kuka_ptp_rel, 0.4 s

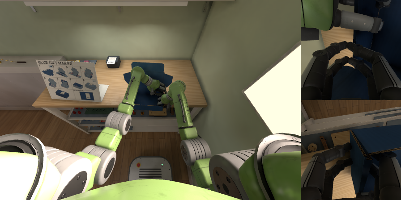R joints -7 -25 80 53 49 -118 -35, 512 -99 884, 18 19 -96, 8 97 21, 5, tips 19 -4 141, 18 17 142, -18 18 143, -18 -3 142. L joints -14 14 52 38 77 -110 -38, 585 -97 948, 2 -69 -73, 5 73 -69, 0, tips 19 -2 144, 18 -13 148, -18 -10 149, -18 1 144. Torso joints 702. Base. Head 0 55. Camera 103 0 1538, 57 0 -82, 0 -100 0

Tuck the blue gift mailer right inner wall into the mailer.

R: PTP_REL {A1 0.02, A2 0.22, A3 -0.07, A4 -0.19, A5 0.03, A6 -0.02, A7 0.00}
R: GRIP(0.0)
R: SET_thumb({thumb_x 0.0, thumb_y -1.0, thumb_z -0.5})
R: SET_middle({middle_x 0.0, middle_y -0.9, middle_z -1.1})
L: PTP_REL {A1 0.49, A2 0.16, A3 -1.40, A4 -0.28, A5 -0.26, A6 1.07, A7 -1.81}
L: SET_thumb({thumb_x 0.4, thumb_y -16.6, thumb_z -8.9})
L: SET_index({index_x 0.0, index_y 23.3, index_z -15.5})
L: SET_middle({middle_x 0.0, middle_y 25.2, middle_z -15.9})
L: SET_ring({ring_x 0.0, ring_y -21.4, ring_z -13.1})
